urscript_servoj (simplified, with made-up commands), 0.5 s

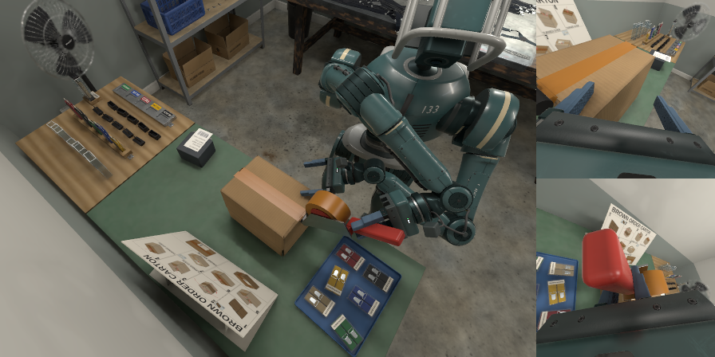R joints 126 -19 -120 77 -93 105 65, 496 14 1218, 60 -68 -43, -9 -59 80, 22. L joints 48 12 -73 121 -153 53 25, 341 -181 1084, 32 -86 -40, -94 -32 -5, 105. Torso joints 482. Base. Camera 791 -52 1830, -45 -27 -85, -48 88 -3
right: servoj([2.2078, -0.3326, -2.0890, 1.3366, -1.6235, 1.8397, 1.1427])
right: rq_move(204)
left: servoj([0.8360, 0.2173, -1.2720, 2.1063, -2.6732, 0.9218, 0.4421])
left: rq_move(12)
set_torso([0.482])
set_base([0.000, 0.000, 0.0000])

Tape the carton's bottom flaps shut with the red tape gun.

right: servoj([2.1744, -0.3148, -2.0815, 1.3541, -1.6543, 1.8411, 1.1769])
right: rq_move(251)
left: servoj([0.8362, 0.2173, -1.2762, 2.0766, -2.6239, 0.9268, 0.4490])
set_base([0.000, 0.000, -0.0002])
